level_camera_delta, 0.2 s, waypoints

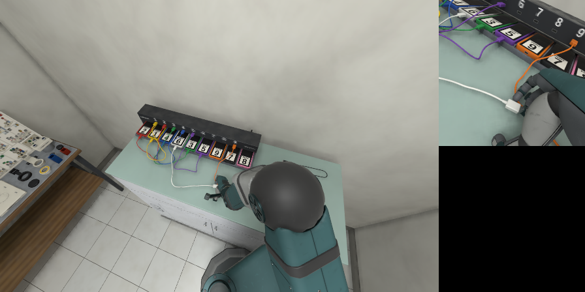R -23 774 280, -37 93 -5, 12 10 99, 40, tips 15 9 117, 15 86 117, 6 43 74. Base. Head 60 55. Camera 784, 0 82 57, 100 0 0

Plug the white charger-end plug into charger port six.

R498508490502499501480t501515497i501484498m500500497 B500500500
